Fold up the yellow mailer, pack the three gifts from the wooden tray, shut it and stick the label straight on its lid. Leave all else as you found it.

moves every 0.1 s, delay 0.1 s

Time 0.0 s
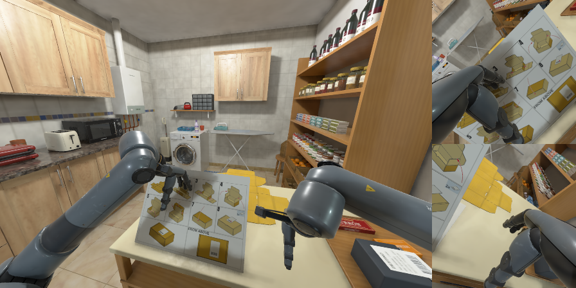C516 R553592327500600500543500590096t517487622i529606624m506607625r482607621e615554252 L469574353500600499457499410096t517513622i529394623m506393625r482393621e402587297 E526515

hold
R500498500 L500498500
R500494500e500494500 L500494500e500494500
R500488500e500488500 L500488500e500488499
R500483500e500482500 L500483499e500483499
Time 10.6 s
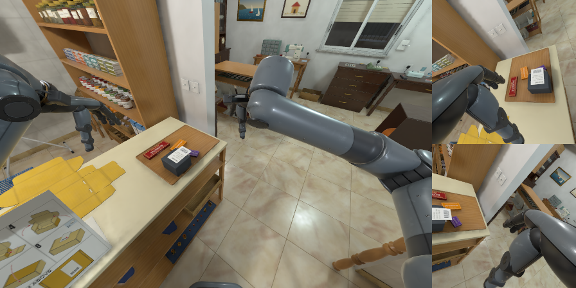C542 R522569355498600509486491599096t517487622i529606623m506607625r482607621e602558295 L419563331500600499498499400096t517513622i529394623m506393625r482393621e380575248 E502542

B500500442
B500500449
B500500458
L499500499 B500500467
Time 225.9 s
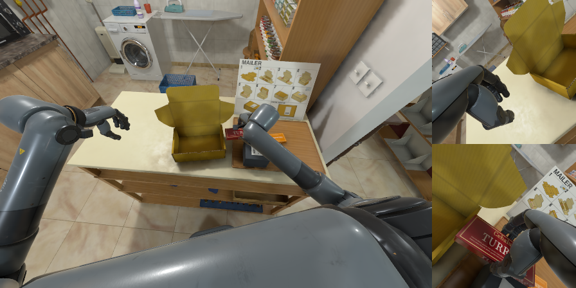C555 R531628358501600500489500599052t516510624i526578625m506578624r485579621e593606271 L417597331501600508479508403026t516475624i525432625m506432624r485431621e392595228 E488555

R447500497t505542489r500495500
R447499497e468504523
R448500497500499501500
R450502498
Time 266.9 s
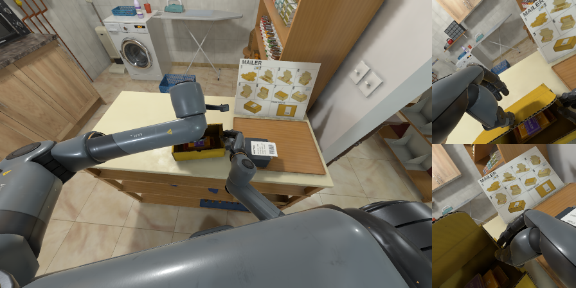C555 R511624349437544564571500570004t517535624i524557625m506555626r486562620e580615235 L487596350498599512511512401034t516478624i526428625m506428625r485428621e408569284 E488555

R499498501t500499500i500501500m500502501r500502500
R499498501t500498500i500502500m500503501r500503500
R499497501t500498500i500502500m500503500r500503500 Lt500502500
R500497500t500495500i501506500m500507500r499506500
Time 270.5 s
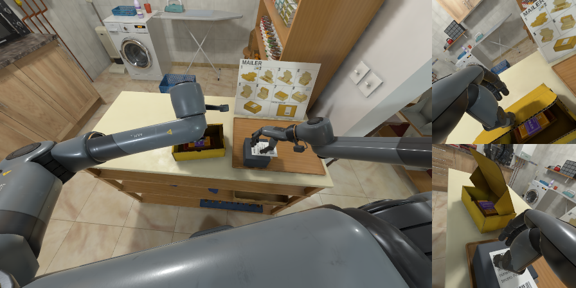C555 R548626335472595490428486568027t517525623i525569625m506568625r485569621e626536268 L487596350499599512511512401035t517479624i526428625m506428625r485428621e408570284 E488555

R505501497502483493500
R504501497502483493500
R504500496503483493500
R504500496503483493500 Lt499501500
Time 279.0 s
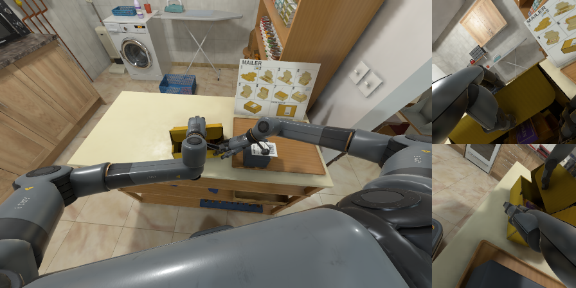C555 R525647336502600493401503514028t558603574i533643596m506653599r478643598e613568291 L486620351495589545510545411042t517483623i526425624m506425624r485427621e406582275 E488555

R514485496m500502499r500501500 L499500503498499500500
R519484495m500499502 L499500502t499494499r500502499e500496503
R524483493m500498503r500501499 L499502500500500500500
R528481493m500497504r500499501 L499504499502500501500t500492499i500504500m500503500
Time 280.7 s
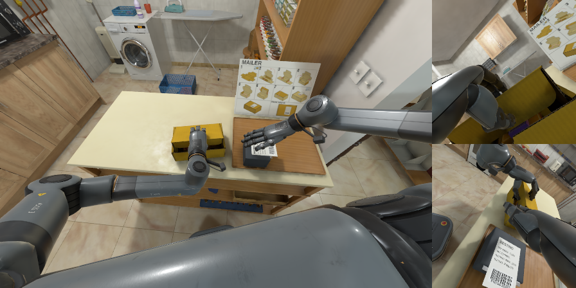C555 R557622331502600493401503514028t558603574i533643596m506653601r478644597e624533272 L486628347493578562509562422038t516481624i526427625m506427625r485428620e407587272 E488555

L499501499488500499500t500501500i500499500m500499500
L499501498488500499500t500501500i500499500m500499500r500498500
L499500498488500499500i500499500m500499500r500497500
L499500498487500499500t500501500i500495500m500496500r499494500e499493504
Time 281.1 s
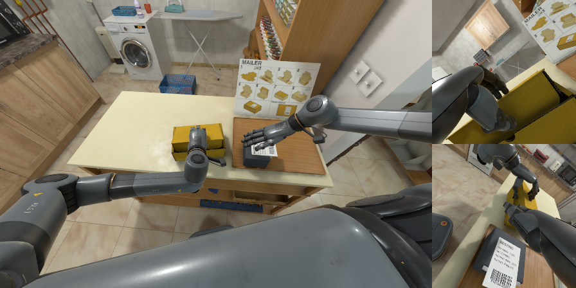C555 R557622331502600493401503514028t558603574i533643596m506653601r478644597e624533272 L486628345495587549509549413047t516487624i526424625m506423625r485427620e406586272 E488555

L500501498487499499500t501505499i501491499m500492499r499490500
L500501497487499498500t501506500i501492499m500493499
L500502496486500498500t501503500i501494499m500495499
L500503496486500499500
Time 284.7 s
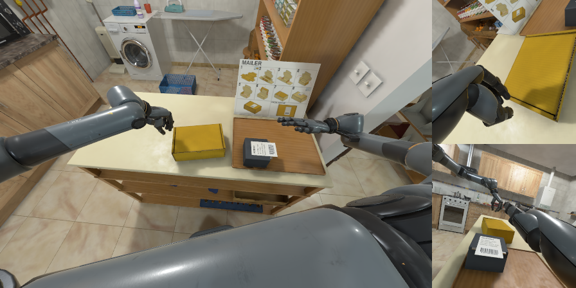C555 R585623343438574474423447535028t558603574i533643596m506653601r478644597e623560276 L446619352494599490452488413015t517469624i525438625m506438625r486438621e385556263 E488555

Re499487508
Re498487507
Re498489508
Re498490508
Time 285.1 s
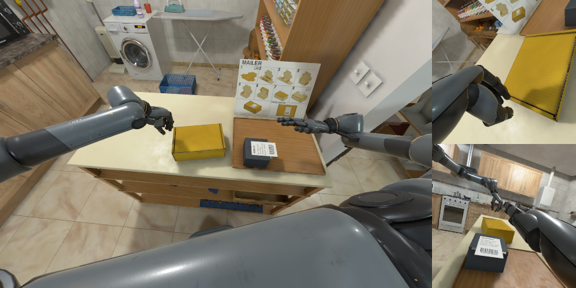C555 R585623343438574474422447535028t558603574i533643596m506653601r478644597e623555279 L446619352494599490452488413015t517469624i525438625m506438625r486438621e385556263 E488555

Re498491508
hold
hold
hold
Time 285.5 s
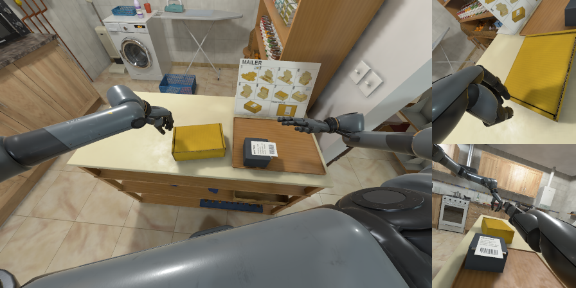C555 R585623343438574474422447535028t558603574i533643596m506653601r478644597e622550282 L446619352494599490452488413015t517469624i525438625m506438625r486438621e385555263 E488555

hold
hold
Rt512490506i499495507m500491509r500498502
Rt523464523i498483517m500450524r503471519
Rt511435540i497473522m500407506r507422516
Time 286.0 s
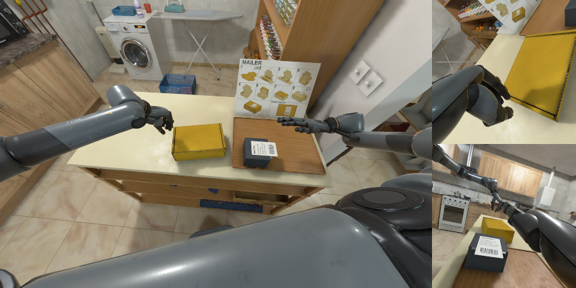C555 R585623343438574474422447535028t565598577i533640600m506646608r478642600e622550282 L446619352494599490452488413015t517469624i525438625m506438625r486438621e385555263 E488555

Rt475414543i497474518m500408465r508404478
Rt441419527i498479512m500446454r505432450
Rt451451510r501475459
Rt473473498
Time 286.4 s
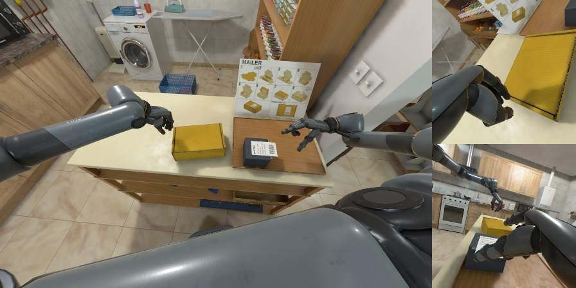C555 R585623343438574474422447535056t538504626i529608622m506545582r487541577e622550282 L446619352494599490452488413015t517469624i525438625m506438625r486438621e385555263 E488555

Rt487489497m500499495r500500494
Rm500500496
hold
R500500500t498502501i499491502
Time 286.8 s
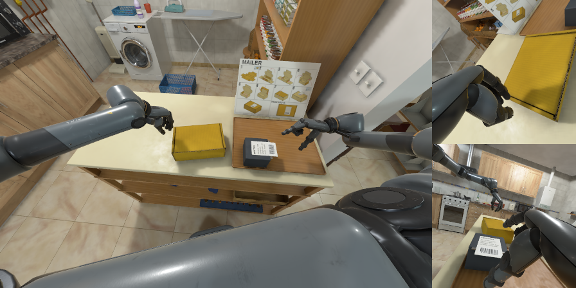C555 R585623343438574474422447535070t518488622i529606623m506544575r487540567e622550282 L446619352494599490452488413015t517469624i525438625m506438625r486438621e385555263 E488555

R500501500500500501500t500508502i499486502
R500503500500500502500t500511501i499485501
R500504500500500503500t500512501i499488500
R499504500t500509500i499489500
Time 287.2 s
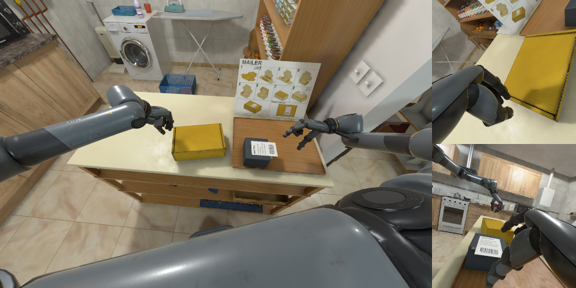C555 R585624343437573474423446535055t517496624i528590625m506544575r487540567e621551282 L446619352494599490452488413015t517469624i525438625m506438625r486438621e385555263 E488555

R499504500500500502500i499489500
R500504500500500502500t500504499i499489500
R500504500500500502500t500509500i499488500
R499504500500500502500t500511500i499489500
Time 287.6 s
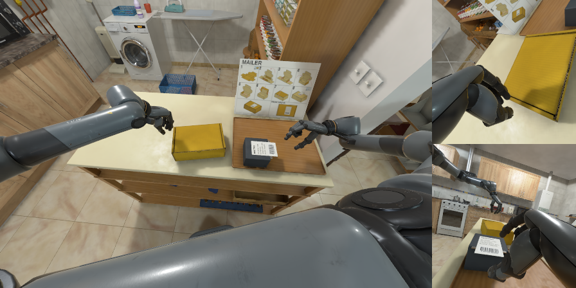C555 R585625343434571474425443535039t517505624i526576625m506544575r487540567e621554283 L446619352494599490452488413015t517469624i525438625m506438625r486438621e385555263 E488555

R499503500501500503500t500509500i500494500
R499503500t500508500i500497500
R499504500500500502500t500509500
R500504500500500502500t500510500
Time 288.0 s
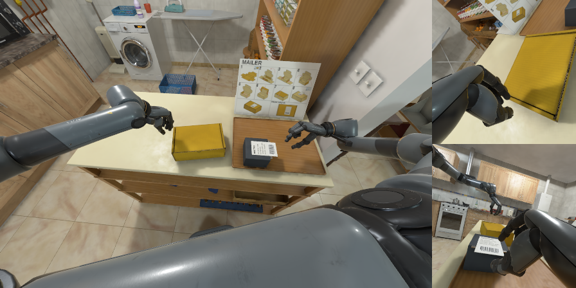C555 R584627343432569474427440534023t517516624i525568625m506544575r487540567e620556284 L446619352494599490452488413015t517469624i525438625m506438625r486438621e385555263 E488555

R500504499500500502500t500508498i499490497m500500499r500500499
R499503500500500503500t500502500i500499500m500499500
R499504500500500503500t500501500i500502500m500500501
R498505500500500503500m500500501
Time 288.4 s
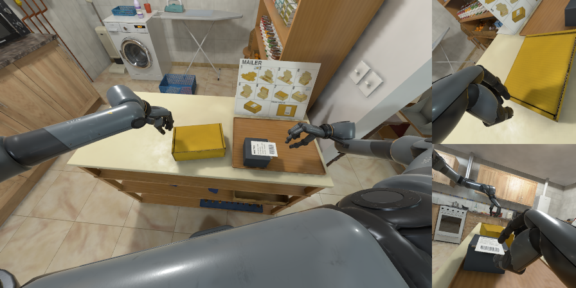C555 R584628343429566474430438534013t517524623i525564624m506544575r487540566e619559285 L446619352494599490452488413015t517469624i525438625m506438625r486438621e385555263 E488555

R498506500501500504500r500500501
R497507499501500505500
R496508499500500505500
R495508500500500505500
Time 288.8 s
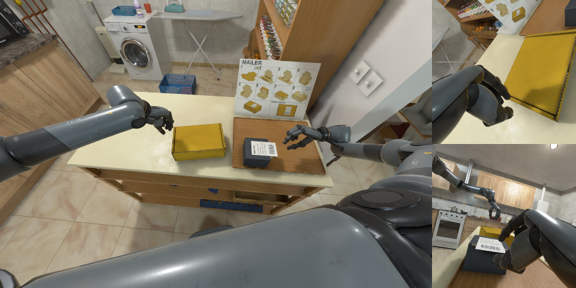C555 R583631343425561475434433534014t517525624i525567625m506544575r487540567e617564286 L446619352494599490452488413015t517469624i525438625m506438625r486438621e385555263 E488555

R495508500501500505500
R496508499501500505500
R496508499500500506500
R496507499500500505500
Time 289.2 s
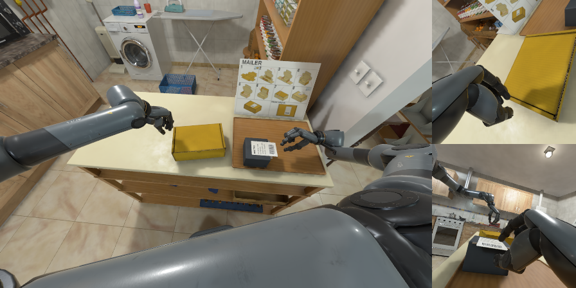C555 R581634343420555475440428533014t517525624i525567625m506544575r487540567e615570287 L446619352494599490452488413015t517469624i525438625m506438625r486438621e385555263 E488555

R497505499500500503500
hold
R500500500
hold
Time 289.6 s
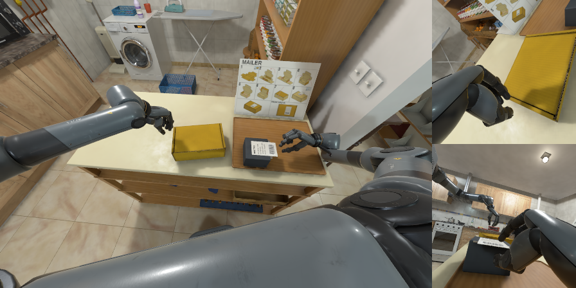C555 R579636343418552475443425534014t517525624i525567625m506544575r487540567e612575288 L446619352494599490452488413015t517469624i525438625m506438625r486438621e385555263 E488555

R499500500
R494500499
R489500499
R488500499
R489500499
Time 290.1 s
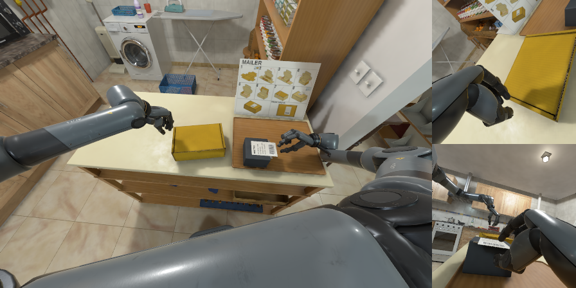C555 R577636342418551475443425534014t517525624i525567625m506544575r487540567e613574287 L446619352494599490452488413015t517469624i525438625m506438625r486438621e385555263 E488555

R490500498501500500500
R490500499
R490500499
R491500500
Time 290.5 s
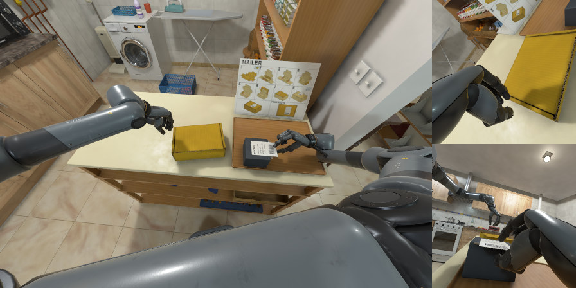C555 R572636342418552475443425533014t517525624i525567625m506544575r487540567e614572287 L446619352494599490452488413015t517469624i525438625m506438625r486438621e385555263 E488555

hold
hold
hold
R500500499t500504500i500498500
Rt500506500i500496500
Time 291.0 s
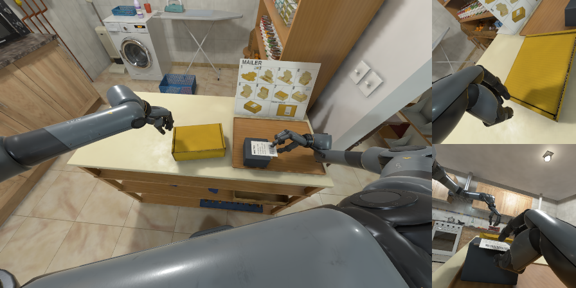C555 R570636342418552475443425533014t517525624i525567625m506544575r487540567e614572287 L446619352494599490452488413015t517469624i525438625m506438625r486438621e385555263 E488555

hold
Rt500505500i500496500
Rt500504500i500496500
Rt500504500i500496500
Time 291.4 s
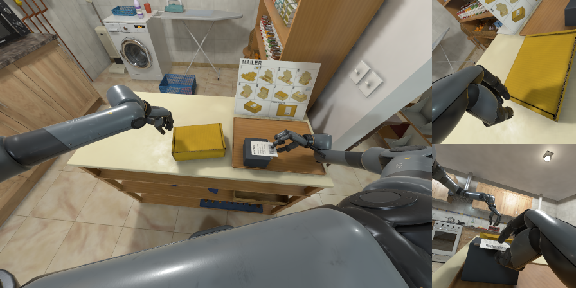C555 R570636342418552476443425533006t517531624i525563625m506544575r487540567e614572286 L446619352494599490452488413015t517469624i525438625m506438625r486438621e385555263 E488555

Rt500504500i500496500
Rt500504500i500496500
Rt500505500i500496500
Rt500505500i500495500
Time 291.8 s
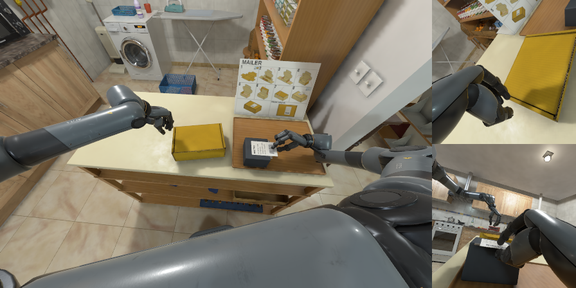C555 R570636342418552475443425533000t517536624i524558625m506544575r487540567e614572286 L446619352494599490452488413015t517469624i525438625m506438625r486438621e385555263 E488555

Rt500505500i500495500
Rt500501500i500498500
Rt500506497i499494497m500500498r500500499
Rt501512495i499488494m500500497r500500497
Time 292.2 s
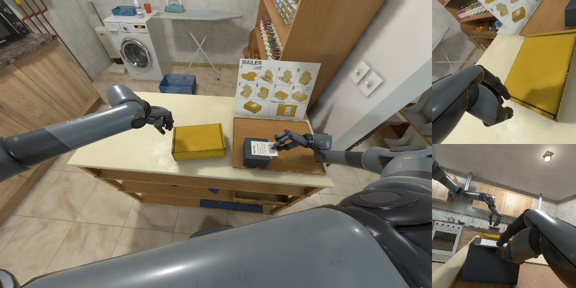C555 R570636342418552476443425533000t517539624i524555626m506544575r487540567e614572287 L446619352494599490452488413015t517469624i525438625m506438625r486438621e385555263 E488555

Rt502515494i499485493m500500497
Rt502513495m500500497r500500497
Rm500500497r500500497
Rt502512496m500500497r500500497
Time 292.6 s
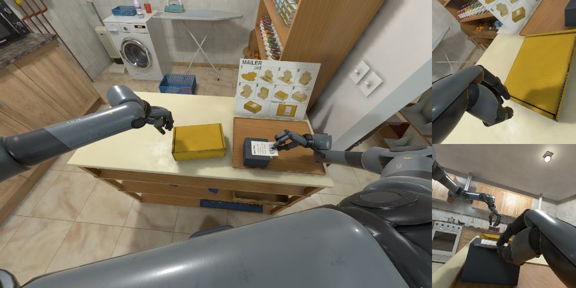C555 R570636342418552476443425533000t517542622i524554624m506544572r487540564e614572287 L446619352494599490452488413015t517469624i525438625m506438625r486438621e385555264 E488555

Rm500500497r500500497
R501499501m500500497r500500497
R500493501
R500487501m500500497r500501497
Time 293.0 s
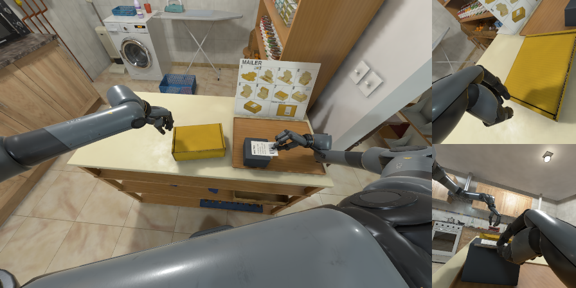C555 R570636342418551475443425533000t517543623i524554624m506544568r487540560e614572287 L446619352494599490452488413015t517469624i525438625m506438625r486438621e385555264 E488555

R501484500
R501482500t502509497i499489495m500500497
R500480500t502504499i499493498m500501498r500501499
R500477499t502502499i499495498
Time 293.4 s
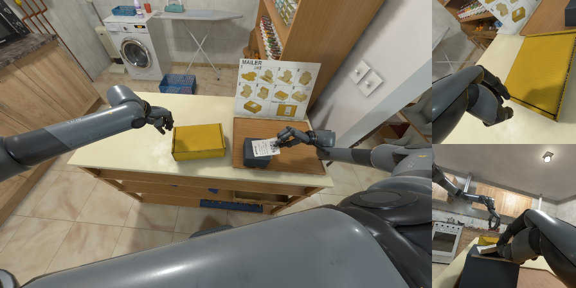C555 R570630342418552476443425533000t516544622i524552624m506544565r487541557e617566285 L446619352494599490452488413015t517469624i525438625m506438625r486438621e385555263 E488555

R500473499r500501500
R499471500
R499470500t503504499m500500501
R497472501499501500500
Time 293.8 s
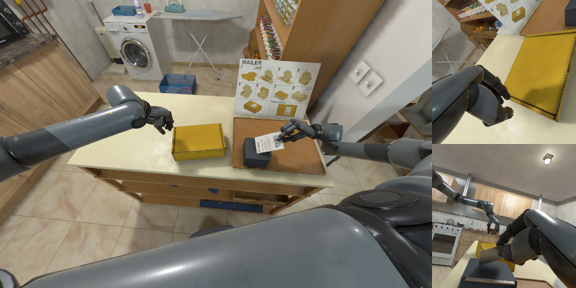C555 R570618342418552476443425533000t516542623i524552624m506545563r486542557e621557282 L446619352494599490452488413015t517469624i525438625m506438625r486438621e385555263 E488555

R492477504499505501500
R485484508499509503500
R478492511498513504500t502505499
R473498514497516504500
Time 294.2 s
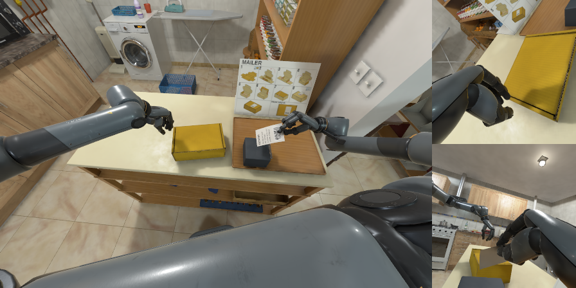C555 R566608344416550481446425538000t517542623i524552624m506545564r486543557e623550279 L446619352494599490452488413015t517469624i525438625m506438625r486438621e385555264 E488555

R471500515497518504500t502507498i499493497m500500499
R470500516498519504500t502508497i499491496e501495498
R469500515498519504500t503509496i499489495
R469500515497518503500t503510496i499488495
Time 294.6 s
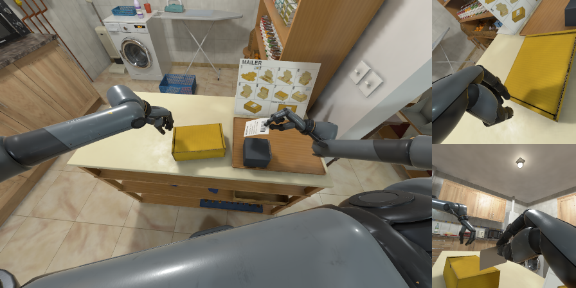C555 R553607351411545501463424553000t516543623i524553624m506545564r486543557e624548278 L446619352494599490452488413015t517469624i525438625m506438625r486438621e385555263 E488555

R470501515497518503500t504512495i499487494r500500499
R470501516498519504500
R469501516497519504500
R469501515497519503500t504511496
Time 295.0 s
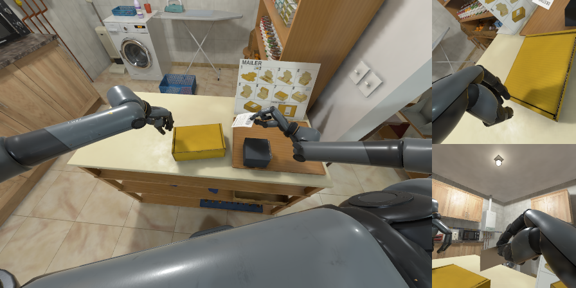C555 R540607358411540524483424563000t516543622i524552624m506545563r486543556e623551278 L446619352494599490452488413015t517469624i525438625m506438625r486438621e385556264 E488555

R469501515497519503500
R468501514497519503500
R466501512498518503500e487527516
R464502508498518503500e483530518
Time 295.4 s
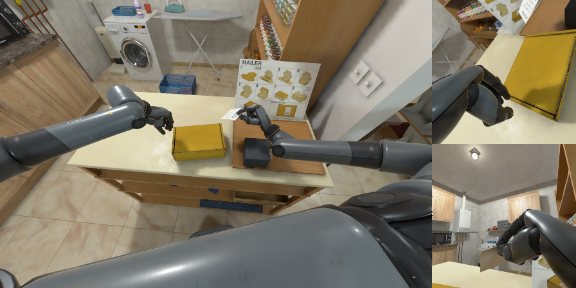C555 R526607366419537546506427568000t516543622i524552624m506545563r486542556e621560281 L446619352494599490452488413015t517469624i525438625m506438625r486438621e385556264 E488555

R459505501499519501500e477538518
R454507494499519500500e469545518
R452508489500519500500e461550516
R451508487501518500500
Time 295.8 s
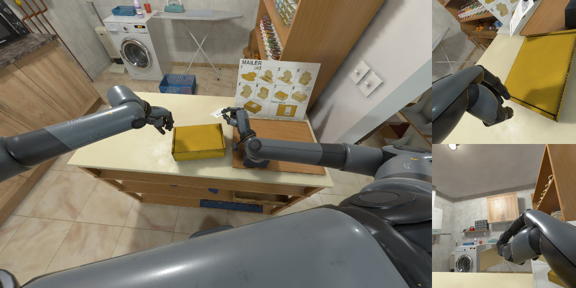C555 R508609367433535566527429565000t516543622i524552624m506545563r486542556e610577289 L446619352494599490452488413015t517469624i525438625m506438625r486438621e385556263 E488555

R452509487501518500500
R456510488501517500500
R465511488501513500500
R476510490501508500500
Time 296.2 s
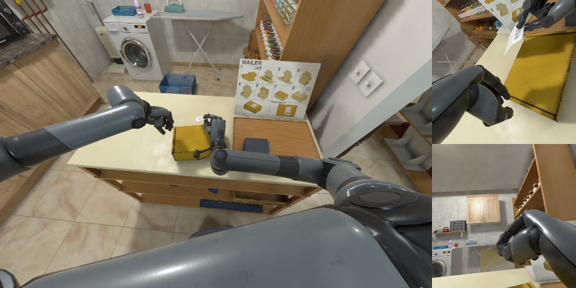C555 R488613362453533582543428554000t516543622i524552624m506545563r486542556e587598292 L446619352494599490452488413015t517469624i525438625m506438625r486438621e385555263 E488555

R489505495500504500500
R497501499
Re500498503
hold
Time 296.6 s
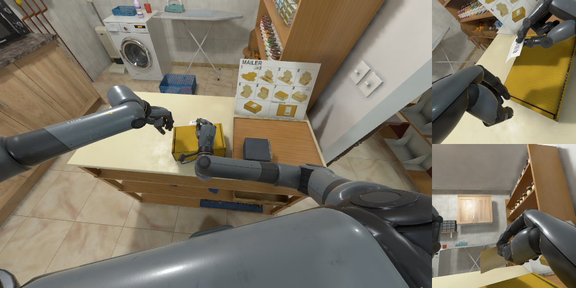C555 R482615359460533586547428550000t516543622i524552624m506545563r486542556e578604291 L446619352494599490452488413015t517469624i525438625m506438625r486438621e385555264 E488555

hold
R499502497499500503500
R499504494497501506500
R499505493496501506500
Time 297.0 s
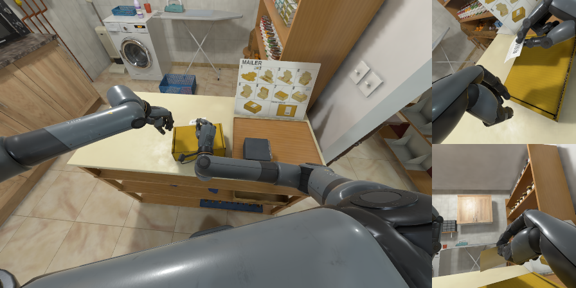C555 R482616359459533585549429551000t516543622i524552624m506545563r486542556e577603291 L446619352494599490452488413015t517469624i525438625m506438625r486438621e385555263 E488555

R499505492497501505500
R499507491498501504500
R499509489
R501510489500500501500
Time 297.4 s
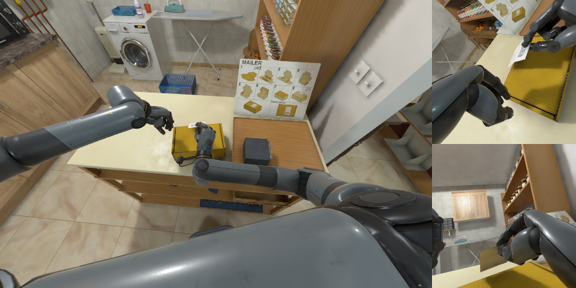C555 R481618355458534584555435553000t516543622i524552624m506545563r486542556e576606288 L446619352494599490452488413015t517469624i525438625m506438625r486438621e385555263 E488555

R502511490
R501512490
R501511491
R501511492
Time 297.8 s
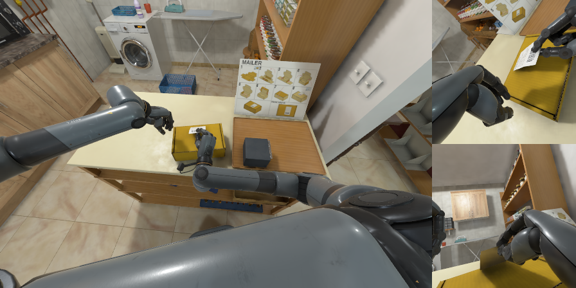C555 R482623351458533584555436553000t516543622i524552624m506545563r486542556e576608285 L446619352494599490452488413015t517469624i525438625m506438625r486438621e385555263 E488555

R501511493e499501498
R500510494e498500499
R500509495
R501510496t505511496i499487494
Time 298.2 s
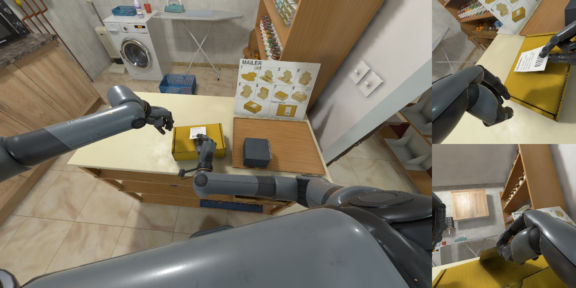C555 R482628347458533584555436553000t516543622i524552624m506545563r486542556e576609284 L446619352494599490452488413015t517469624i525438625m506438625r486438621e385556263 E488555

R501509497
R500505498
hold
hold
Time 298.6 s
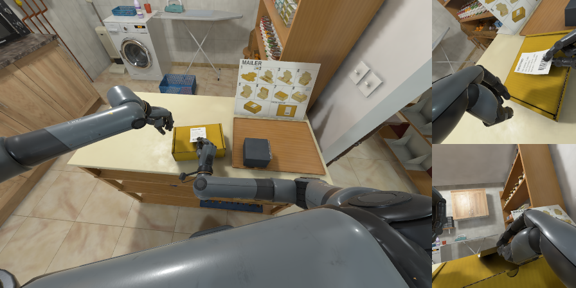C555 R482631346458533584555436553000t516543622i524552624m506545563r486542556e575610283 L446619352494599490452488413015t517469624i525438625m506438625r486438621e385556263 E488555

hold
L515503505500492499500
L530505511499484499500
R501500500 L536506513499482499500e520514524
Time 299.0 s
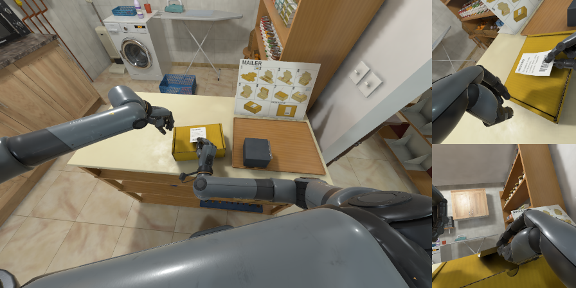C555 R482631346458533584555436553000t516543622i524552624m506545563r486542556e575610283 L449620353495599490456489411015t517469624i525438625m506438625r486438621e387557265 E488555

L536506514500482498500e522513524
L535507512500482498500
L533506512500483498500
L531507511500485499500
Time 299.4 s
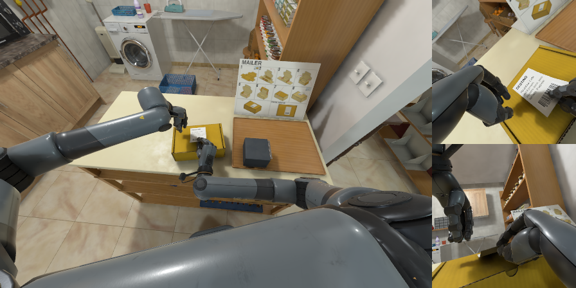C555 R482631346458533584555436553000t516543622i524552624m506545563r486542556e575609282 L464622359501599487481488403015t517469624i525438625m506438625r486438621e396563275 E488555

L529510509500488499500
L525512507500493499500
L519513505500497500500
L512512503501499500500
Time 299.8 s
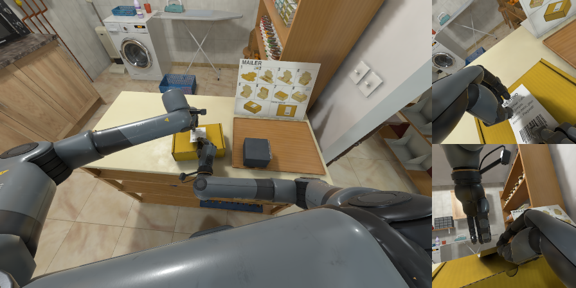C555 R482631346458533584555436553000t516543622i524552624m506545563r486542556e575609283 L477627363505599487499487401015t517469624i525438625m506438625r486438621e407569283 E488555

L507510501
L504509500
L501509500
L500508500
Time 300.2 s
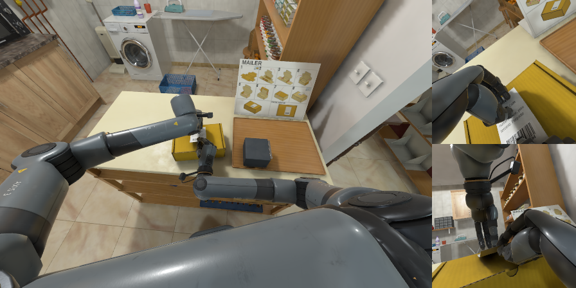C555 R482631346458533584555436553000t516543622i524552624m506545563r486542556e575609283 L481631364505599488500488401015t517469624i525438625m506438625r486438621e411572285 E488555

L500507500
hold
hold
Rt504509497i499490495
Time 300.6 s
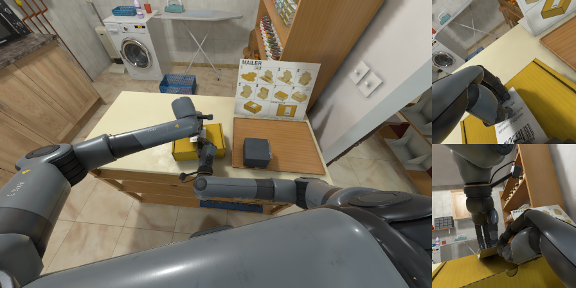C555 R482631346458533584555436553000t516543622i524552624m506545563r486542556e575610283 L481633365505599488500488401013t517469624i525439625m506439624r486438621e411573285 E488555

Rt502503499i500496499
Rt500499500i500501500 Lm500498501
Rt500499500i500501500 Li500498500
Rt500498500i500502500
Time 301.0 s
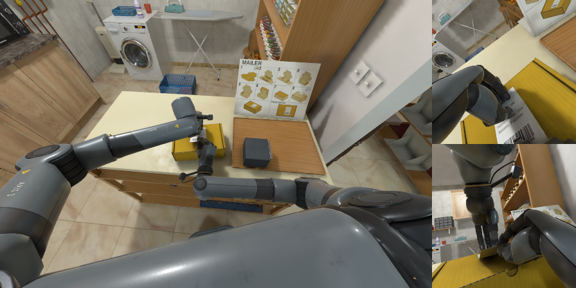C555 R482631346458533584555436553000t516542623i524553624m506545563r486542556e575610283 L481633365505599489500489401013t517469624i525439625m506439624r486438621e411573285 E488555

Rt500497500i500502500
Rt501492500i501506500m500500502r500499502 Lm500497501
Rt501488501i501508501m500499505r500499505
Rt502487501m500498507r500498506
